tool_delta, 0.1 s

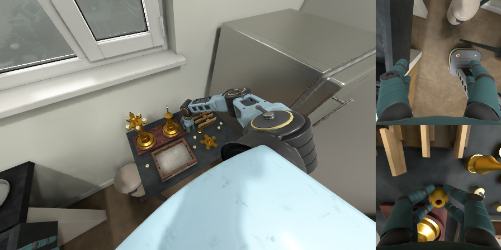R 1 741 489, 0 100 0, 52 0 -86, 13, tips 20 -14 130, 19 16 130, -19 17 130, -19 -15 130. L -482 555 -130, 0 100 0, 73 0 68, 112, tips 19 66 131, 19 -66 131, -19 -66 131, -19 66 131. Base. Head -43 55. Camera 764, 0 82 57, 100 0 0

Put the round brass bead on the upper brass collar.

R499500498500500500487t499512495i500481492m500480491r500520491 L500500500500500500500 B500500500
